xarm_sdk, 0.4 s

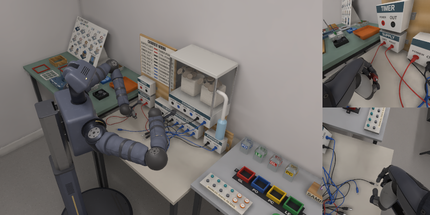R 414 -201 1030, 18 60 -78, 0 -79 -61, 9, tips 18 30 106, 18 64 108, 7 43 74, -10 40 66, -22 39 60. L 450 225 863, 43 -5 -90, -11 -99 0, 0, tips 17 -43 106, 19 -51 108, 7 -45 65, -10 -42 57, -22 -41 52. Base. Camera -142 -1209 2133, 39 69 -61, 88 -48 1
right.set_servo_cartesian([414.3, -200.9, 1029.9, -141.8, -8.0, -6.3])
right.set_gripper_position(79)
right.move_thumb(17.6, 29.8, 106.2)
right.move_index(17.5, 64.2, 108.1)
right.move_middle(6.7, 43.2, 73.6)
right.move_ring(-10.2, 40.0, 66.0)
right.move_little(-21.6, 38.6, 59.6)
left.set_servo_cartesian([450.1, 224.6, 863.4, 180.0, -25.8, -6.1])
left.set_gripper_position(0)
left.move_thumb(16.5, -43.3, 106.0)
left.move_index(19.1, -51.5, 108.0)
left.move_middle(6.9, -44.6, 64.5)
left.move_ring(-10.4, -42.2, 57.1)
left.move_little(-21.8, -41.2, 51.9)
base.move(0.0, 0.0, 0.0)

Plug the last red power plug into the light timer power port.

right.set_servo_cartesian([414.2, -200.8, 1029.9, -141.8, -8.0, -6.3])
right.set_gripper_position(82)
right.move_thumb(17.4, 30.3, 106.3)
right.move_index(17.2, 64.1, 108.1)
right.move_middle(6.6, 43.3, 73.8)
right.move_ring(-10.3, 39.9, 66.0)
right.move_little(-21.1, 39.1, 59.2)
left.set_servo_cartesian([435.6, 225.6, 810.9, 180.0, -25.7, -6.4])
left.move_thumb(22.5, -69.3, 84.0)
left.move_index(25.1, -26.5, 85.0)
left.move_middle(6.9, -44.7, 63.6)
left.move_ring(-10.4, -43.2, 56.1)
left.move_little(-21.4, -41.2, 52.0)
base.move(0.1, 0.0, 0.0)
